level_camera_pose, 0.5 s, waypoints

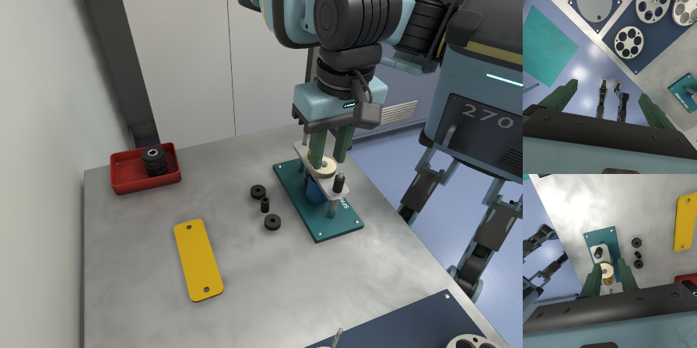R 103 339 376, 0 100 0, -94 0 -35, 30. L 367 274 159, 0 100 0, -78 0 63, 110. Base. Camera 491, 0 71 71, 100 -1 0
R526585344500600500406500465030 L592569290500600500422500563110 B500500500

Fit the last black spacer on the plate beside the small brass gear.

R503604348500600500406500465030
